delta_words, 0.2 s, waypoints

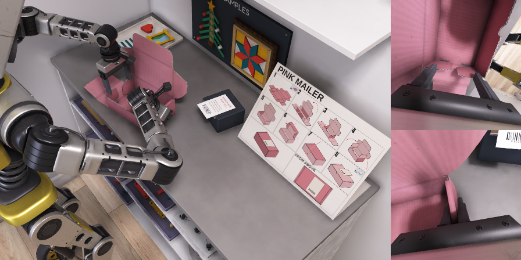R -114 1063 964, 35 83 43, 77 0 -63, 10. L -295 1007 1071, 5 100 -4, -65 0 -76, 88. Base. Camera 1090, -1 77 64, 100 1 0

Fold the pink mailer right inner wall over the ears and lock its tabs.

R left 1 down 10 away 4 tipaway 0 close 2 L left 4 down 18 tipaway 0 open 1
